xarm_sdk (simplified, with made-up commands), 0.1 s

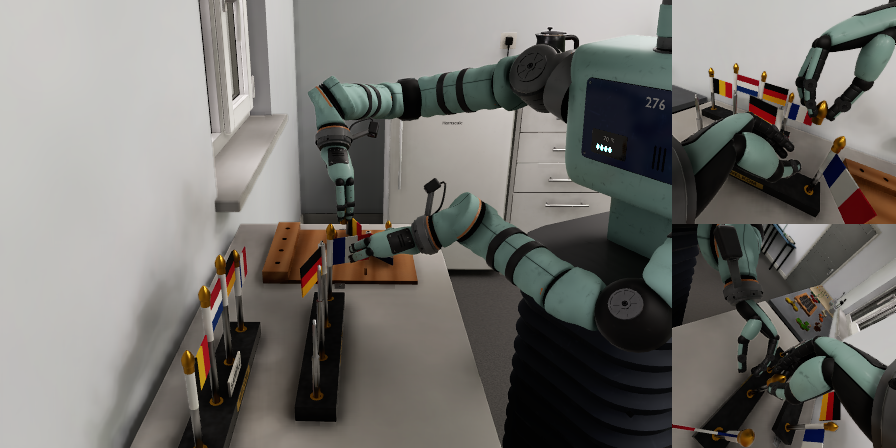R 450 -264 215, -1 0 -100, 35 94 0, 9, tips 13 28 104, 20 50 105, 5 50 105. L 432 -232 152, 17 -83 -53, -98 -20 0, 13, tips 13 -27 104, 18 -52 106, 4 -52 105. Base. Camera 841 601 589, -37 -85 -38, -92 40 -1
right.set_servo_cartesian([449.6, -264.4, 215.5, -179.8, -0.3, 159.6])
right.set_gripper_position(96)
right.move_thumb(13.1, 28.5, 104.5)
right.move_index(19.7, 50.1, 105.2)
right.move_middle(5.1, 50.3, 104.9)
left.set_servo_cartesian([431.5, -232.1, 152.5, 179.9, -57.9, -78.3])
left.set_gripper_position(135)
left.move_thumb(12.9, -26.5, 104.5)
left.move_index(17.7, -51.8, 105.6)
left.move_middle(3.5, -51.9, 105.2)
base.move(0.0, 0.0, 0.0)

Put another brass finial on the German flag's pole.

right.set_servo_cartesian([484.9, -236.0, 222.0, -180.2, -0.1, 166.4])
right.set_gripper_position(0)
right.move_thumb(14.5, 42.0, 99.6)
right.move_index(18.5, 43.7, 103.1)
right.move_middle(4.9, 44.2, 102.1)
left.set_servo_cartesian([431.4, -232.1, 152.5, 179.8, -57.9, -78.3])
left.set_gripper_position(139)
left.move_thumb(12.8, -26.9, 104.6)
left.move_middle(3.5, -52.1, 105.3)
